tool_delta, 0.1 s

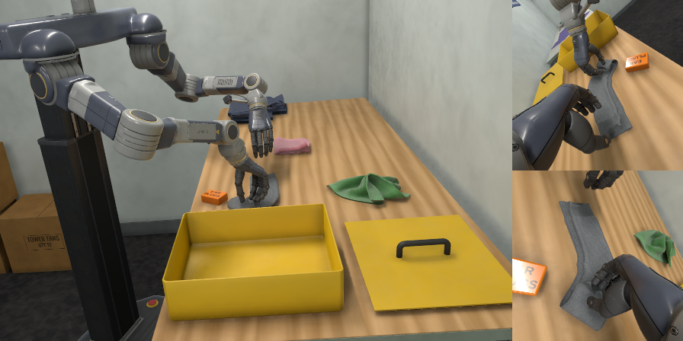R -73 601 1274, -15 98 -12, 76 19 62, 21, tips 15 29 124, 21 65 125, 4 65 125, -13 65 122, -28 66 110. L -39 540 1502, 0 100 -7, -4 7 100, 49, tips 15 -15 124, 21 -79 125, 4 -79 125, -12 -80 122, -28 -82 110. Base. Camera 639, -3 38 93, 100 8 0

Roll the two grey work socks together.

R500503498489500500509t500495500i500505500m500505500r500505500l501506500 L500500500500500500499t500499500i500500500m500500500r500500500l500500500 B500500500
